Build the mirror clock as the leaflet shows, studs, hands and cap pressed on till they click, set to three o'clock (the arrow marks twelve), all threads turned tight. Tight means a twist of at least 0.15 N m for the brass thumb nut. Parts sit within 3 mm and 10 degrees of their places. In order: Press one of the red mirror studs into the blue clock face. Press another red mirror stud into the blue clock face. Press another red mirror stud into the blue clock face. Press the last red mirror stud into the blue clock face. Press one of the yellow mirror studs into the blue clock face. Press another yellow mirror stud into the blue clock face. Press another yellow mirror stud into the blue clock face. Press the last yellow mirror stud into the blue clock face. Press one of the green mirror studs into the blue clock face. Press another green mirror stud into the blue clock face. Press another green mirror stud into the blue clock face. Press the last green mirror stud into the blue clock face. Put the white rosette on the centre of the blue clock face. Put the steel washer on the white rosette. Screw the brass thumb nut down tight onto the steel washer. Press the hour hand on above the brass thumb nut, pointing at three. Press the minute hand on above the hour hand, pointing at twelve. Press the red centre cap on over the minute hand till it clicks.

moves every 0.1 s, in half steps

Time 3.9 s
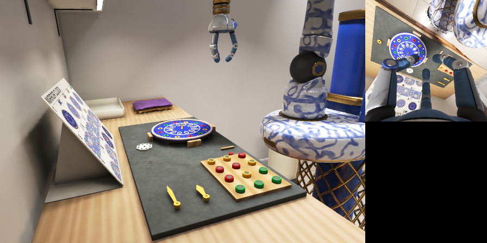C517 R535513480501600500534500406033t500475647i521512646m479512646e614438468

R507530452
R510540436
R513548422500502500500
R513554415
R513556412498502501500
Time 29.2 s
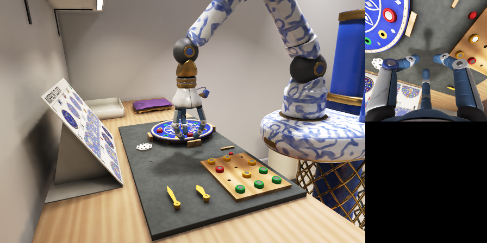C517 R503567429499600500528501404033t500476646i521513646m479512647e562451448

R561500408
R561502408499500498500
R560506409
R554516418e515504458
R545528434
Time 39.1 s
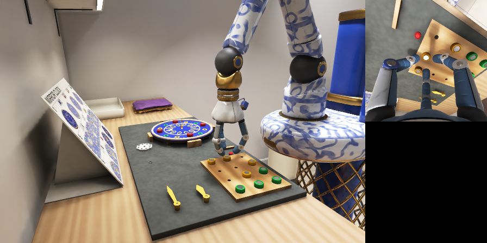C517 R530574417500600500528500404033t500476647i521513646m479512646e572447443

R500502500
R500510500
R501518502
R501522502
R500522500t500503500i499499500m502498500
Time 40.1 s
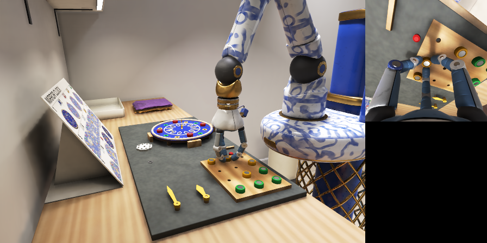C517 R530580417500600500528500404020t500483647i516510646m485509647e568449441

Rt500501499i496498500m504498500
Rt500502499i499499500m501499500
Rt500509496i491494495m510494495
R500488500t500517492i483490489m518490489
R499470503t500521489i477487485m523487484
R491448511
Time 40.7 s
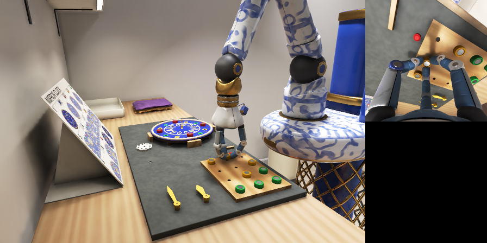C517 R530577417500600500528500404015t500486646i514509646m487508646e570448442

R477436527
R455444552t500518490e520484530
R436462574i478486486
R429482584
R426496588
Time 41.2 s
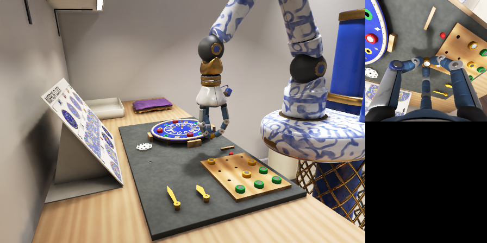C517 R518566431500600499528499404015t500486646i514509646m487508646e572445450

R426500588
R426500588
R426500588
R426500588
R426500588
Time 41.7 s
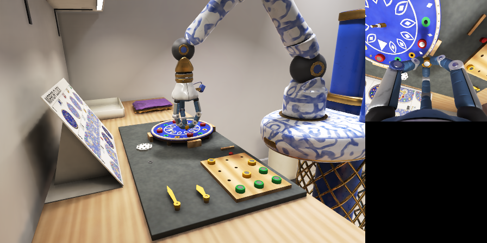C517 R498566454501600499528499404015t500486646i514509646m487508646e560451458

R426500588
R428500587
R430502586
R434504581
R441506571
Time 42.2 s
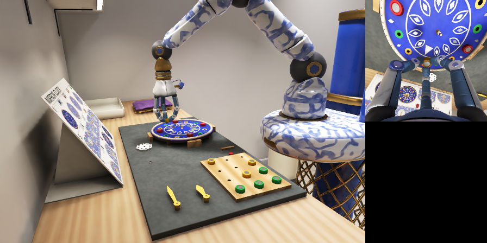C517 R479566477501600499528499404015t500486646i514509646m487508646e547461468

R460512548
R477516527
R491512511
hold
R502500499501500502500
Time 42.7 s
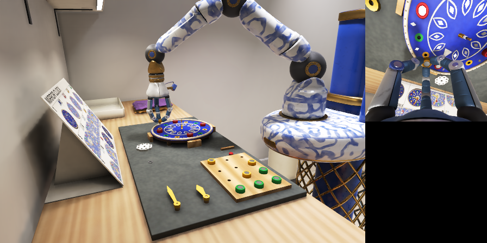C517 R473569484500600500528499404015t500486646i514509646m487508646e543466471

hold
hold
R498508501t500522487i474483481m527485480
R496516505t500533475i462476463m539479462
R498520504t500537470i459474455m542476454
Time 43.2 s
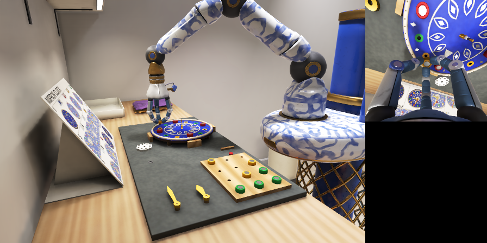C517 R473570485500600500528500404014t500486646i514509646m487507646e542467471

R498520501t500537470i458474454m542476454
R500518500e493508493
R500516500
R500514500t500536471
R501514502
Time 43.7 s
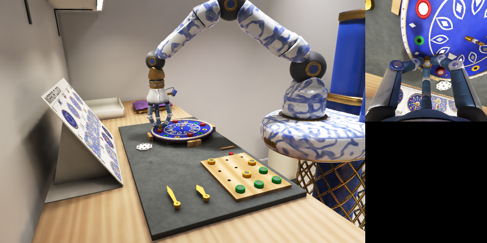C517 R473575485500600500528500404014t500487645i514509645m488508645e540469471

R500518500
R500518500
R500524500
R500528500
Rt500536471i458475456
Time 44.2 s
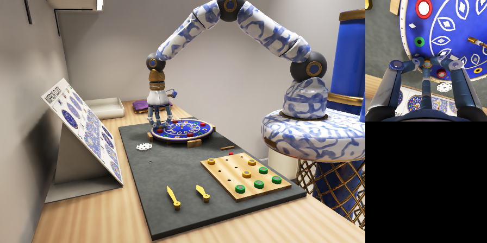C517 R473576485499600500528500404013t500488645i514509645m488508645e539470471

hold
hold
R501514497t500520488i474484483m526485482
R501502497t500499500i499499500m501500500
R502500499i500500501m500501500
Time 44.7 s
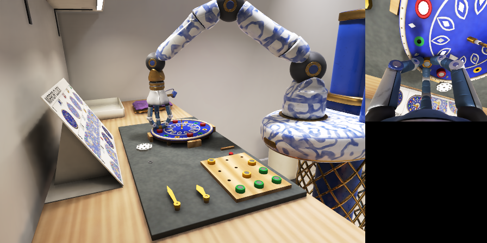C517 R473576485500600500528500404017t500485646i515510646m486508646e540470471

Rt500500499i501501500m499501500
R500500500t500500499m499501499
R500498500t500499499i502501499m499501499
R501484497t500493500i506503500m495503500
R504468492t500491501i507504501m494503501
R517458472i504502501
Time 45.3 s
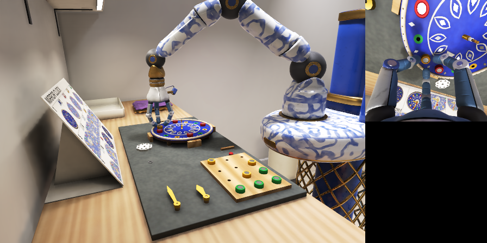C517 R474572484500600500528500404031t500477646i521513646m481511646e541468470

R533460449t500497501i501500501
R545470427
R553484414
R557494409
R557498406
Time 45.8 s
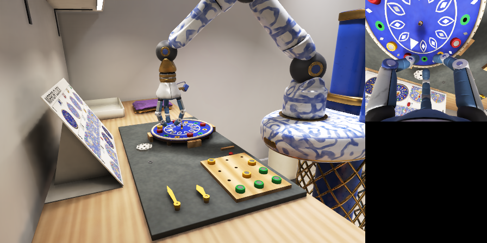C517 R487567463499600500528500404033t500475646i521513647m479512646e552457462

R556500407
R556500407
R559500408
R559500408
R557500409
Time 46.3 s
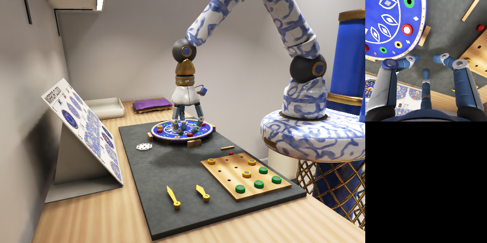C517 R502567439499600500528501404033t500475646i521513647m479512646e561451452

R556500407
R557502406
R555506410499500498500e524496460
R550518421
R540528434
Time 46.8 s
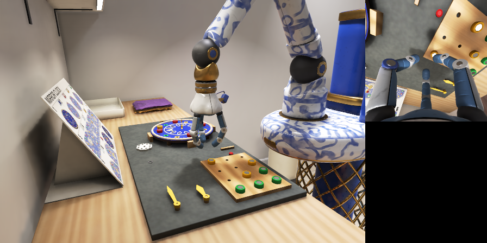C517 R516569416500600501528501404033t500475646i521513647m479512646e568449442

R525532462
R509530484
R502520496
hold
hold
hold
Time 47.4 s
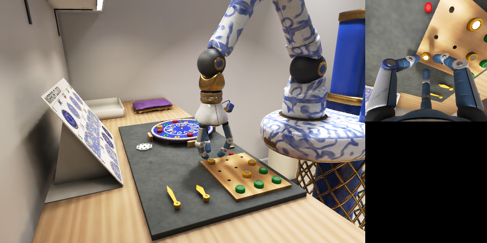C517 R518574412500600500528500404033t500475646i521513647m479512646e566451438

R501508502
R501518502
R500524500
R500524500t500502500i498498500m502499500
R501518502t500504500i496497500m503498500
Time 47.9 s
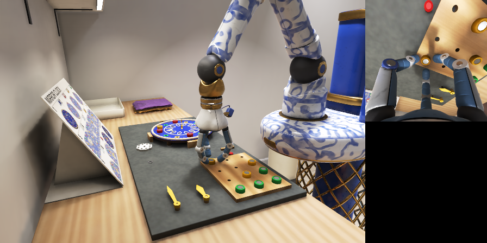C517 R518579412500600500528500404032t500476646i521512647m479512646e563453437

R501512502t500504500m504498500
Rt500504500i496498500m504498500
Rt500504500i496498500m504498500
Rt500504500i496498500m504498500
Rt500504500i496498500m504498500
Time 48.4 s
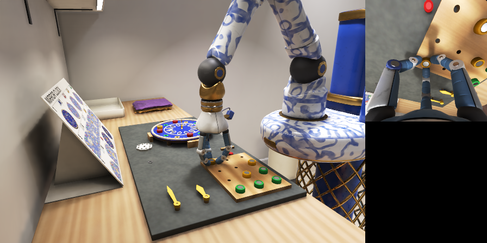C517 R518580412500600500528500404020t500482646i516509646m484509646e562454437

Rt500502500i496498500m501499500
R497498499t500503499i495497498m504497498
R498488501t500510495i487492492m513492492
R498472504t500517491i479488486m522487486
R493448514i481489487m520488487
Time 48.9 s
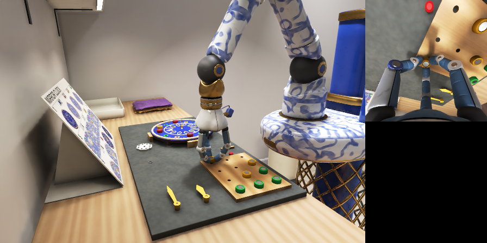C517 R518577413500600500528500404016t500484646i513507646m486508646e564453438

R482434531t500515492i482490489m519489488
R465444559t500516491i481489487m520488487
R452462583t500518490i479488486m522487485
R444482596
R443494601
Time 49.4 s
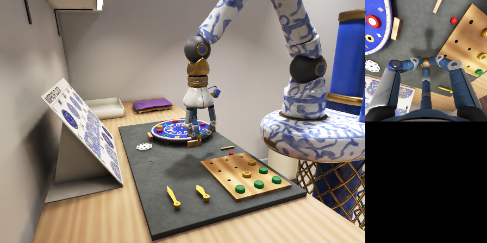C517 R508566429500600500528500404015t500484646i513507645m486508646e566449448

R443500601
R443502598
R448504591
R455506581
R470512556
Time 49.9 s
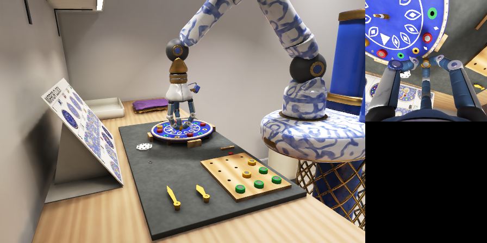C517 R494566454500600500528499404015t500484646i513507645m486508646e557453457

R482516531
R493512512
R498504504
hold
hold
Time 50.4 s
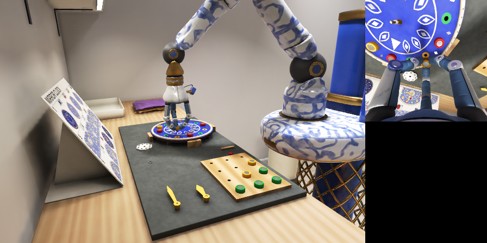C517 R492569458500600500528500404015t500484646i513507645m486508646e555454459

R500508500t500522487i474486481m527484480
R501516502t500533476i462479464m538478463e492506491
R498522501t500536471i459477456m542476455
R500522500t500536471i459477455m542475454
R500518500t500535472
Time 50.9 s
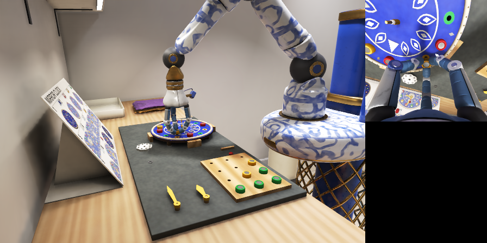C517 R492573458500600500528500404014t500486644i513508645m487509645e553456458

R500514500t500534473i459476455
R500514500m542474453
R500516500
R500518500
R500518500
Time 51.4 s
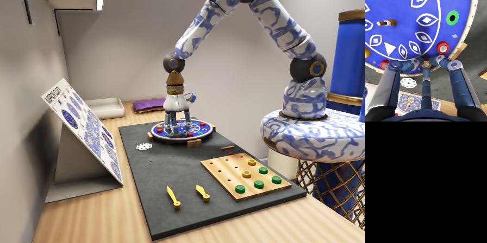C517 R492576458500600500528500404014t500486644i513507645m487509645e551458458

R500524500
R500526500t500535473m542475455
R501526497
hold
hold
R500514500t500520489i475485482m526485482
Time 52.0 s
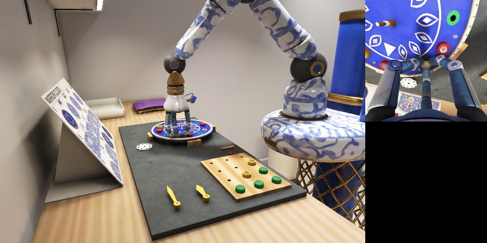C517 R492577458499600500528500404013t500486644i513507644m487509645e550458458

R500502500t500500499i499500500m501500500
R502500499t500499500i500500501m500500501
Rt500499500i500501500m499500500
R499500498t500499500i501501500m499501500
R499498498t500499499i501501499m499501499
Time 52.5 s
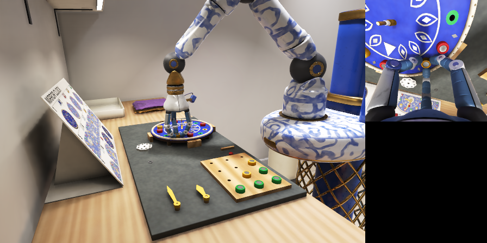C517 R492576458500600500528500404020t500482645i515508645m485510646e551458458

R501486497t500497499i502502499m498502499
R504470495i502502499m498502499
R516460477t500498500i503502500m497502500
R533458456t500498501i503502501m497501501
R548468434t500497502i503502502m497501502
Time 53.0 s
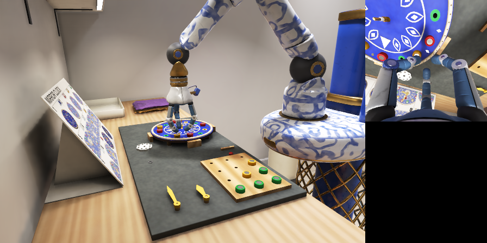C517 R497568452500600500528500404027t500479645i518511645m481512645e557453456

R556482422t500497502i503501502
R559494415t500497501i502501501m498500501
R560498414
R561500416m499500500
R561500416i501500500
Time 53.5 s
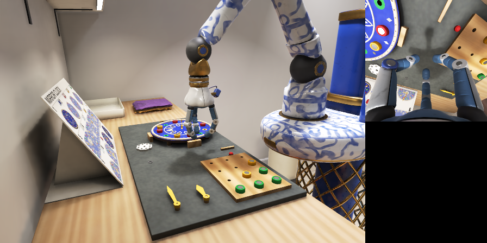C517 R512566429499600500528501404032t500476646i521512646m479512646e567448449

R561500416
R561500416
R561500416
R561500416
R561504416
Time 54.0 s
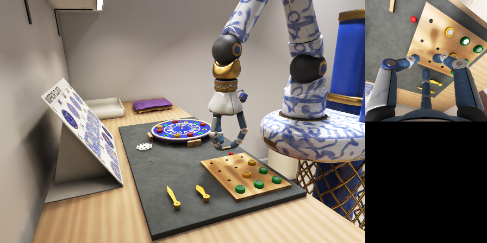C517 R529567407499600501528501404033t500476646i521512646m479512646e574446441

R558508418499500498500
R552518427
R543528442
R525532466
R508530487
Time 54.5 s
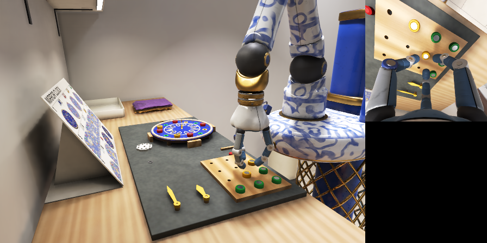C517 R539573392500600501528501404033t500476646i521512646m479512646e575449432

R502518499e497508488
hold
hold
hold
hold
hold
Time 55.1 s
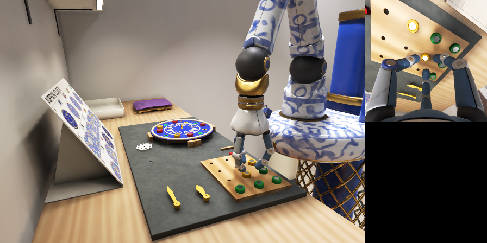C517 R539574392500600500528500404033t500476646i521512646m479512646e575450431

R498510501
R497520499
R497524499
R498522501t500502500i498499500m502499500
R500516500t500504500i496498500m504498500
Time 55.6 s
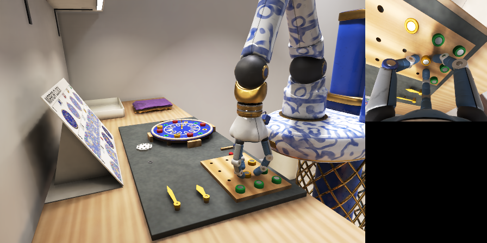C517 R539579392500600500528500404031t500477646i521512646m479512646e573452429

R500512500i496498500
R500506500t500504500i496498500m504498500
Rt500504500i496498500m504497500
Rt500504500i496498500m504497500
Rt500504500i496498500m504497500
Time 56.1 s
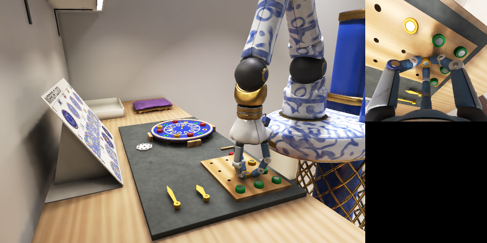C517 R539580392500600500528500404020t500482646i516509647m484509647e572453428

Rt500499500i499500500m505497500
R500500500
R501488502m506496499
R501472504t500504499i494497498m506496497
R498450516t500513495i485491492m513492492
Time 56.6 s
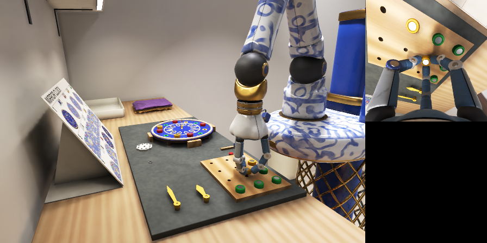C517 R539576393500600500528500404017t500481647i515509647m488507647e573451430

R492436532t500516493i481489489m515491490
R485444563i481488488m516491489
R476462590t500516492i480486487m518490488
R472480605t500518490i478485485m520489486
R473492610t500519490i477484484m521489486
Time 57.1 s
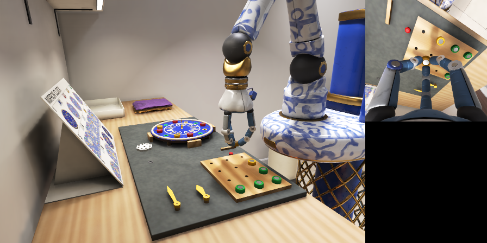C517 R534565413500600500528500404015t500483646i514509646m489506646e579444444

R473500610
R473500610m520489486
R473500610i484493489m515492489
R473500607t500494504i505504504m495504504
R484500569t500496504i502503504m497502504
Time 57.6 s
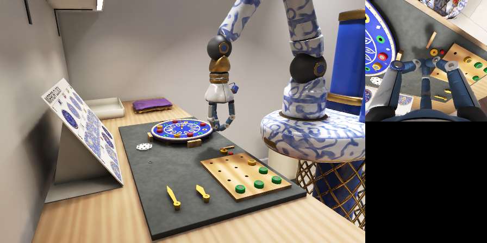C517 R527566441500600499528499404001t500489644i508503644m494503644e579442454

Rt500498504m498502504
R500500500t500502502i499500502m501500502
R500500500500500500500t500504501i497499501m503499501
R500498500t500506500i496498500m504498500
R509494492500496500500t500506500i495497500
